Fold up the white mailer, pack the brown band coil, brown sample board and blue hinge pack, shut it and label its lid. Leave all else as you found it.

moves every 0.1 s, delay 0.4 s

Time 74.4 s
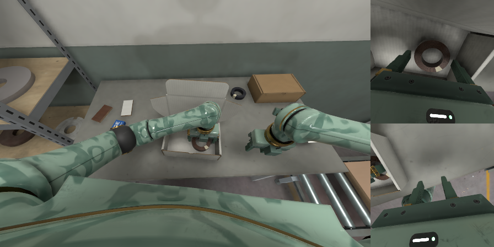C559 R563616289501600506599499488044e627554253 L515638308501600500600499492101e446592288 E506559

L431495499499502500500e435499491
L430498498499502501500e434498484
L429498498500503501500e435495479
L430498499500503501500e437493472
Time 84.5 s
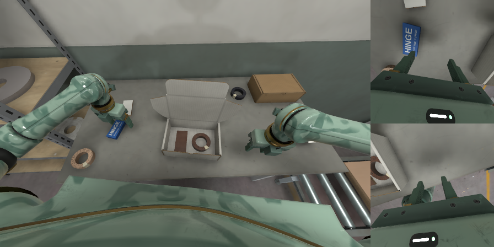C559 R563616288501600506599500488044e627554253 L422623321500600499598499480082e377576265 E506559

L496507500
hold
hold
L501500500
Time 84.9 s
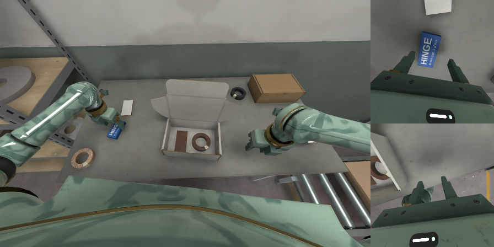C559 R563616289501600506599499488044e627554253 L408635324501600500597499478082e377580259 E506559

hold
L499505500
L497515501500499500500
L497520501
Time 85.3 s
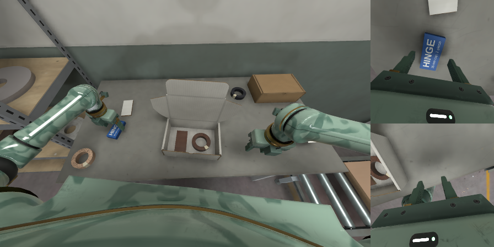C559 R563616289501600506599499488044e627554253 L407637324500600500597500478082e377580258 E506559

L498518501
L499511500
L500505499
hold
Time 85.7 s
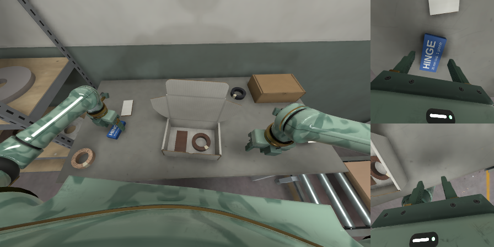C559 R563616289501600506599499488044e627554253 L407640324500600500598500478082e378582258 E506559

hold
L500499500501500500476
hold
L500499500500500500500
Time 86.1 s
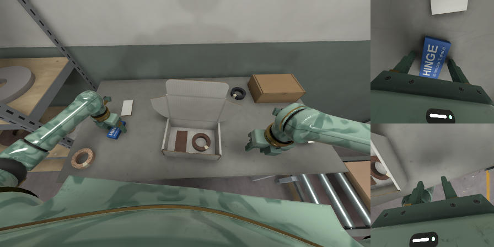C559 R563616289501600506599499488044e627554253 L406645325500600499598500478082e380584258 E506559

hold
L500500500500500500487
hold
hold
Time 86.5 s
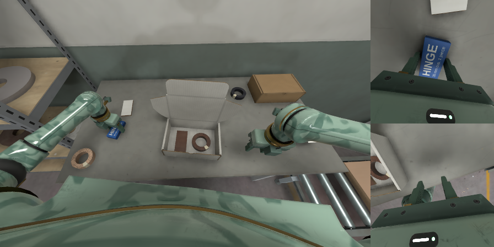C559 R563616289501600506599499488044e627554253 L406645324500600500598500478058e380584257 E506559

hold
L500495500500500500495
L500487500
L502473499
L505460498e490485505
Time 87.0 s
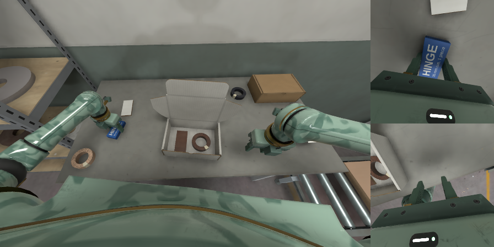C559 R563616289501600506599499488044e627554253 L406645325500600500598500478049e380584258 E506559

L506463498
L504480499
hold
L500499500
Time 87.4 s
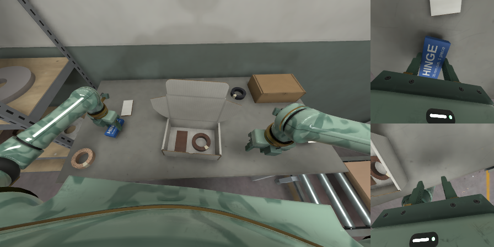C559 R563616289501600506599499488044e627554253 L407638324500600500598500478049e378581258 E506559

hold
L512491497
L532476492500499500500
L547469483500497500500
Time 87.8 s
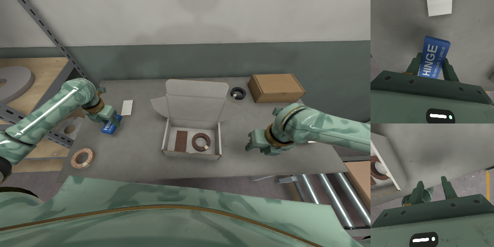C559 R563616288501600506599499488044e627554253 L408630324500600500598500478049e376577259 E506559

L551474472500496500500
L551485465499496499500e507502512
L552492463499496499500e513508514
L557496471499496499500e524513524
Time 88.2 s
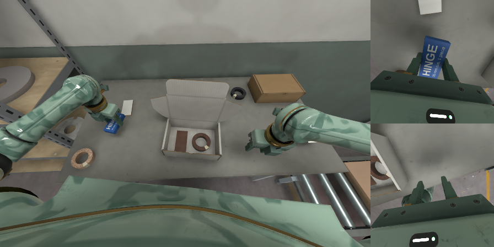C559 R563616288501600506599499488044e627554253 L419622321500600500598500480049e376575263 E506559

L562498486499497500500e537516535
L566500497499497500500e548516541
L569500502500498499500e554512541
L568501503501498499500e557510536
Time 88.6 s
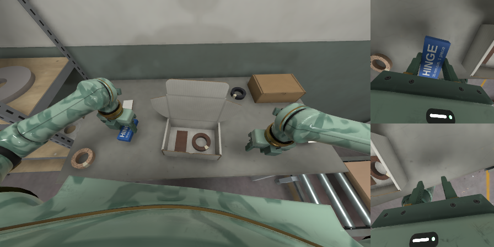C559 R563616289501600506599499488044e627554253 L438618309500600500599500485049e379576268 E506559

L567503503500498499500e559508530
L560510503500498499500e555512516
L548522503e546520499
L532534501e533528483
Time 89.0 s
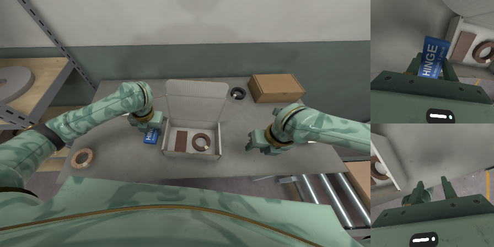C559 R563616288501600506599499488044e627554253 L465619308499600500599501489049e397582283 E506559

L516543500e520531473
L506540500
L501530500
L499517500
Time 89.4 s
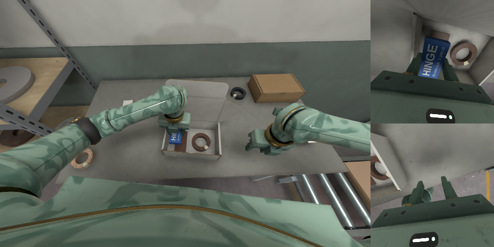C559 R563616289501600506599499488044e627554253 L488625309499600499600501491049e419587291 E506559

hold
L499502499500499500512
hold
L500500500500500500500
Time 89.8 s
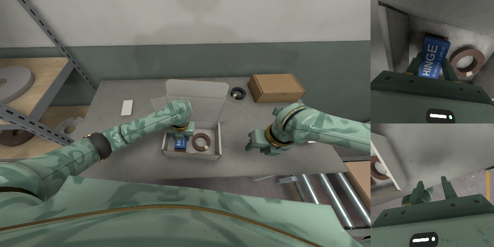C559 R563616289501600506599499488044e627554253 L491640310500600500600500491049e425597282 E506559

L500500500
hold
hold
L499485499
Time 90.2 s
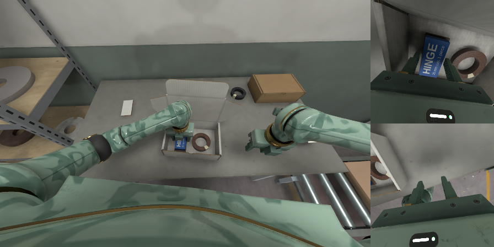C559 R563616289501600506599499488044e627554253 L491641310500600500600500492061e425597281 E506559

L499469499
L499455500
L499451500
L499465500
hold
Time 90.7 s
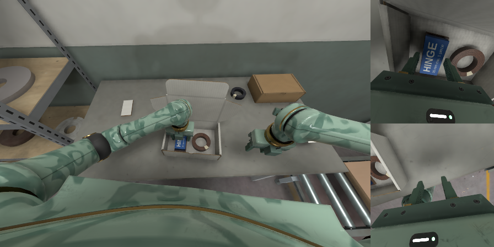C559 R563616289501600506599499488044e627554253 L491635309500600500600500492061e424595284 E506559

hold
hold
L501499501e502502499
R501500501 L501499502e503502499 B498500501
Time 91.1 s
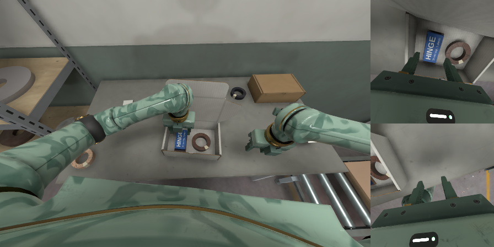C559 R563616289501600506599499488044e627554253 L490621309500600500600500492061e423586293 E506559

R501500503500501500500 L502499503 B496500501
R502499504 L502499505 B495500502
R502499505 L503499507500501500500 B493500503
R503500507500501500500 L504500509 B491500505
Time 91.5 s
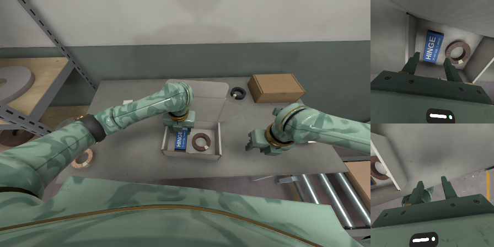C559 R563616289501600506599499488044e627554253 L491621310500600500600500492061e423586293 E506559

R503500508 L504500510500501500500 B489500505
R504499508500501499500 L505499511501501500500 B488500506
R505499509500501500500 L506499513501501500500 B487500506
R505500511500502500500 L506500515500502500500e511502500 B486500507
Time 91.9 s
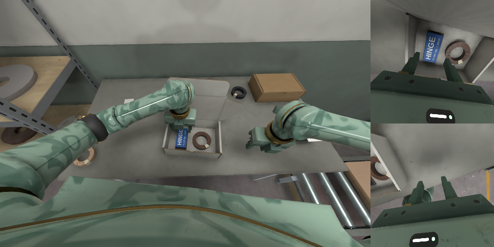C559 R564616291501600506599499487044e627554254 L492621312500600499600500491061e425586294 E506559

R505500512 L507500515500502500500 B485499507
R505499512500501500500 L507499515 B484499507
R506499512500502500500 L507499517501501500500 B483500508
R507500512 L508499517501502500500 B483500508
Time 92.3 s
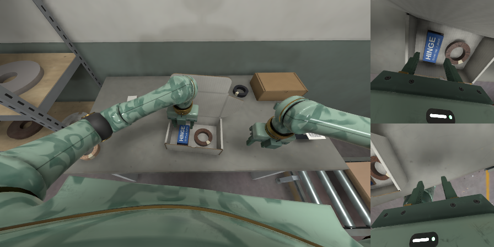C559 R566616295502600506599499486044e627554255 L494621318500600500599500489061e428585295 E506559

R506500513501502500500 L507499516 B483500508
R506500513 L508499517500502500500 B483500508
R507499512500502500500 L508500517e515500500 B483500508
R506499511 L508500515501502499500 B484499508
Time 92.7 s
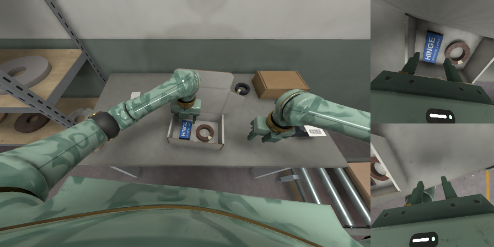C559 R568616300502600505599499483044e626554256 L497621324500600499599500487061e433585297 E506559

R506499511500501500500 L508500514 B485499507
R506500511500501500500 L507499514501501500500 B486500507
R505500510 L507499513500501500500 B487500506
R504500509501501499500 L505499512500501500500 B488500506
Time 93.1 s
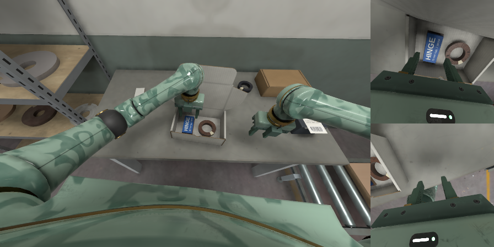C559 R571616305502600505598499480044e626553257 L500621331500600499599500485061e439584298 E506559

R504499508501502500500 L505500510500501500500 B489500505
R504500506 L505499509 B490500504
R503500505500501500500 L504499507501501500500 B492500503
R502500504 L502499505 B494500503
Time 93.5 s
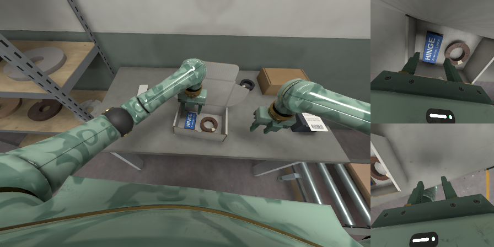C559 R574616310502600505598499480044e625553258 L503621337500600499598500483061e445582298 E506559

R501499503 L501500503
L501500502 B498500501
hold
hold
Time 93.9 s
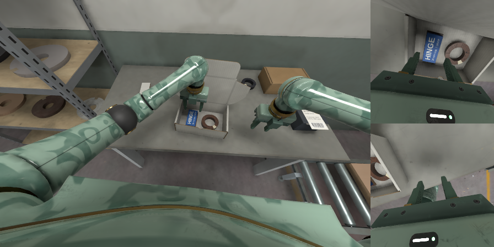C559 R575616312502600506597499477044e625553259 L505621341500600500598500481061e448580299 E506559

hold
hold
R492492510505487504500 L485490503504513494483
R483484520510474507500 L471479505507525488500
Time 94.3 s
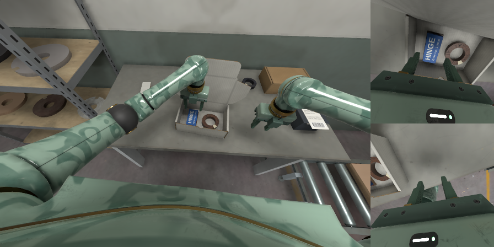C559 R575616313502600506597499478044e625553259 L505621341500600500598500481061e449580298 E506559

R478480524513469509500 L461474506509531486500
R477480525513468509500 L462474506509531486500
R479480525513468510500 L463474505509532486500e457509488
R480480523513468510500 L464474505509532486500e464507487
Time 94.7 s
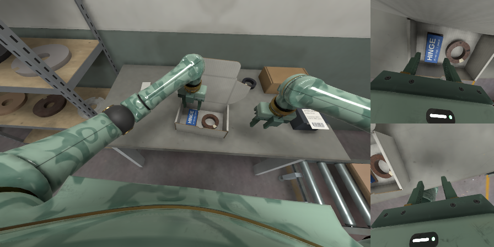C559 R573614316498599510599504489044e624553258 L501618342505600503595496470044e445581298 E506559

R487479523514468510500 L466475510509531486500e472502491
R496478523514468509500 L471475516509531486500e482497497
R510479524513469509500 L478476523508531486500e495492506
R520478525513468509500 L483477529509532486500
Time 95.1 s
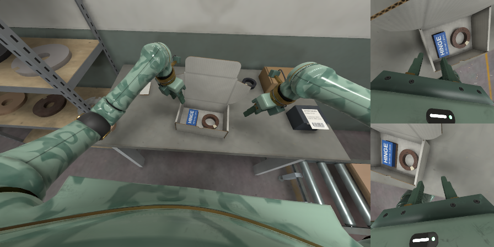C559 R564606326477595522592514536044e624554259 L486607344529595509570485431044e425585295 E506559

R524478525513468509500 L487479532509532486500
R521481525513468509500 L489482532509530487500
R511491527511474508500 L500491531508525488500
R501502527509481506500 L510501527506519491500
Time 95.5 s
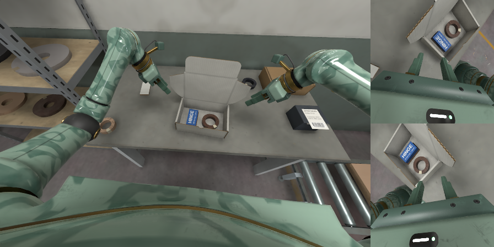C559 R565597336454586523565514575044e624555259 L475597352551586502529485406044e417584293 E506559

R498505518505489503500 L511504515504511496500
R499502507502496500500
hold
R499499498 L499499499
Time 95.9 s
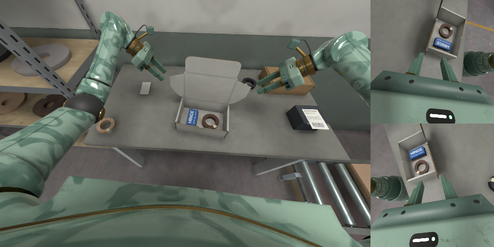C559 R571591347436575514528506596044e619557266 L473591365565575488488494401044e424573302 E506559

hold
R499502500500500500482 L502502500500500500482
R490509501500499500500 L509509499
R481517503501498500492 L517517498500501500480
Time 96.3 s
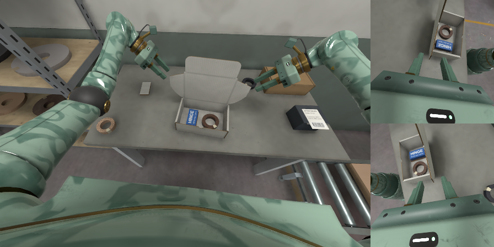C559 R571592350434574512521503598044e614558272 L475592368565574486482497402044e429569306 E506559

R478521504 L519521497
R482519503500500500492 L517519496501501500492
R489511500 L510511497
R496503499500500500486 L504503498500500500486
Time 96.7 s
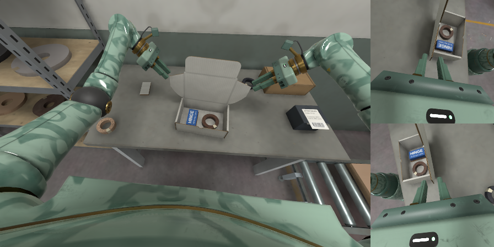C559 R567596351434574512520503598022e613560273 L478596367565574485481497402022e432570305 E506559

hold
R500500499500501500500 L500499500500498500500
R499500497500509499500 L500499497501491500500
R498500493500519499500 L499499492501482500500e489532479
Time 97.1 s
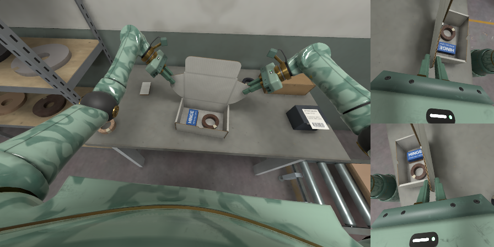C559 R562601351434574511520503598003e610563274 L483601366565574485480498402003e434572304 E506559

R495501488501530498500 L500499486501471500500e486545466
R493501485501537498500 L502499483501463500500e486547459
R490502484501540499500 L504499482501460499500e492543457
R488502484501540499500 L507499482501460499500e503536459
